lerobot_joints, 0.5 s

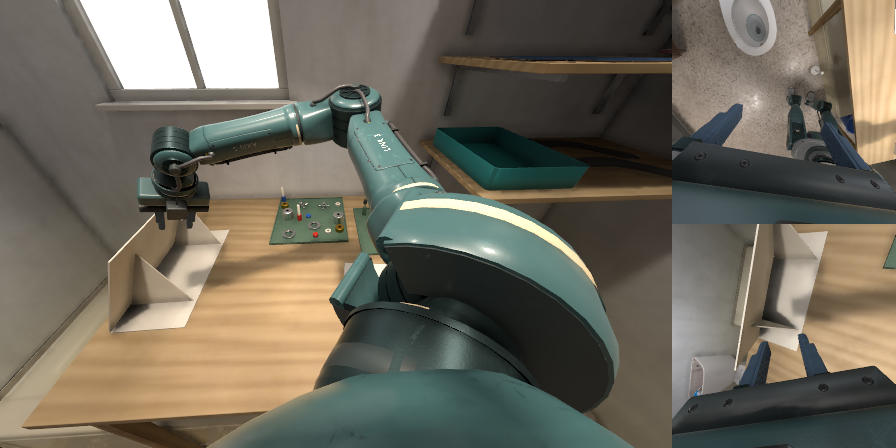R joints 112 50 -114 99 -100 58 86, 582 -246 1112, 52 6 -85, -45 -83 -34, 40. L joints -5 125 37 118 -45 96 -136, 307 281 1277, 0 0 -100, 0 -100 0, 110. Torso joints 479. Base. Head -61 38. Camera 72 -75 1419, 39 -69 -61, -87 -49 0
{"right_j1.pos": 112.1, "right_j2.pos": 50.3, "right_j3.pos": -113.5, "right_j4.pos": 99.2, "right_j5.pos": -99.8, "right_j6.pos": 58.1, "right_j7.pos": 86.2, "right_grip.pos": 36, "left_j1.pos": -5.4, "left_j2.pos": 124.8, "left_j3.pos": 37.4, "left_j4.pos": 117.7, "left_j5.pos": -45.2, "left_j6.pos": 96.3, "left_j7.pos": -136.2, "left_grip.pos": 100, "t1.pos": 478.6, "forward.pos": 0.0, "left.pos": 0.0, "turn_left.pos": 0.0, "pan.pos": -60.5, "tilt.pos": 37.9}

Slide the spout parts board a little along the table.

{"right_j1.pos": 110.7, "right_j2.pos": 57.2, "right_j3.pos": -112.7, "right_j4.pos": 104.8, "right_j5.pos": -89.5, "right_j6.pos": 61.4, "right_j7.pos": 62.4, "right_grip.pos": 36, "left_j1.pos": -5.4, "left_j2.pos": 124.8, "left_j3.pos": 37.4, "left_j4.pos": 117.7, "left_j5.pos": -45.2, "left_j6.pos": 96.3, "left_j7.pos": -136.2, "left_grip.pos": 100, "t1.pos": 478.6, "forward.pos": -0.2, "left.pos": 0.0, "turn_left.pos": 0.0, "pan.pos": -60.5, "tilt.pos": 37.8}
